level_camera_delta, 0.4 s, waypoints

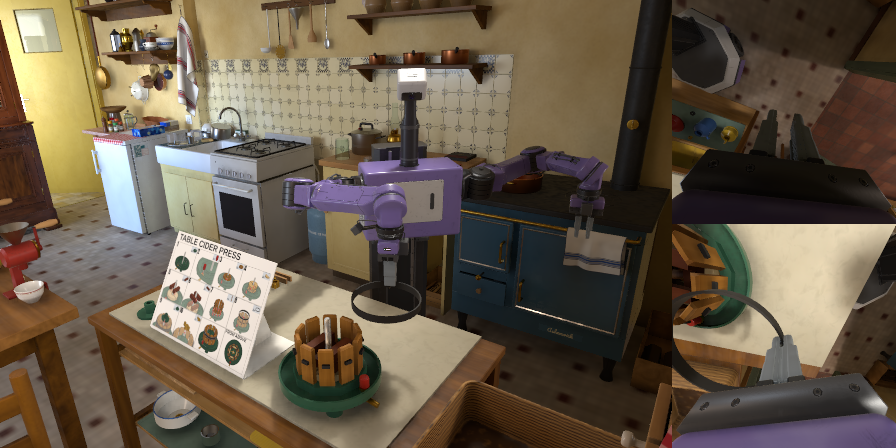R 117 576 1110, 1 100 1, 23 -1 97, 3. L 779 614 1463, 0 100 0, 91 0 -42, 22. Base. Camera 794, -1 35 94, 100 4 0

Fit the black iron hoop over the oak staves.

R385482442500514501497 L500500501499499500500 B500500500
